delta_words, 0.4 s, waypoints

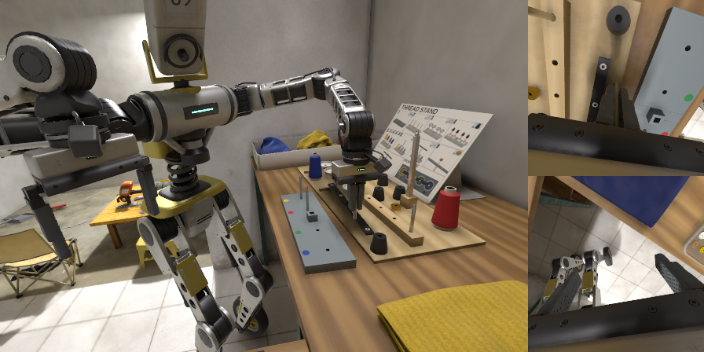R -233 170 305, 0 100 0, -61 0 -79, 110. L 210 321 576, 1 100 0, -99 1 -11, 7. Base. Camera 1208, -3 35 93, 100 9 0

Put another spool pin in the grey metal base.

R right 0 L left 90 down 8 cw 1 tipleft 1 close 7 B500500500
